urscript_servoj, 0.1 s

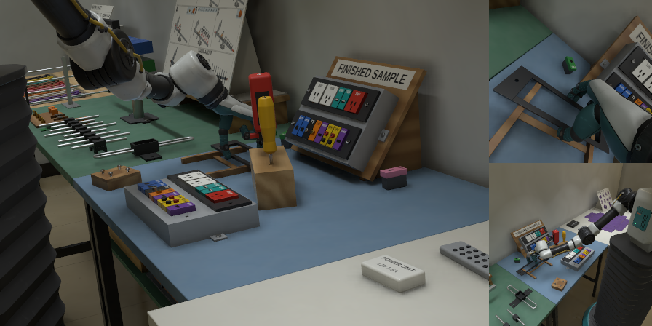R joints 38 11 37 -27 -55 68, 580 -428 25, 0 0 -100, 49 -87 0, 64, tips 15 7 125, 24 86 126, 6 87 125, -10 40 66, -21 39 59. Torso joints 443. Base. Camera -1176 -692 455, 96 15 -25, 12 -99 -10
servoj([0.6564, 0.1845, 0.6380, -0.4707, -0.9681, 1.1825])
rq_move(84)
set_thumb([0.015, 0.007, 0.125])
set_index([0.024, 0.086, 0.126])
set_middle([0.006, 0.087, 0.125])
set_ring([-0.010, 0.040, 0.066])
set_little([-0.021, 0.039, 0.059])
set_torso([0.443])
set_base([0.000, 0.000, 0.0000])

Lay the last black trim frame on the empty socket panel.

servoj([0.6527, 0.1850, 0.6441, -0.4691, -0.9703, 1.1815])
rq_move(87)
set_thumb([0.015, 0.008, 0.125])
set_index([0.024, 0.085, 0.126])
set_middle([0.006, 0.085, 0.125])
set_ring([-0.010, 0.041, 0.066])
set_base([0.000, 0.000, -0.0001])
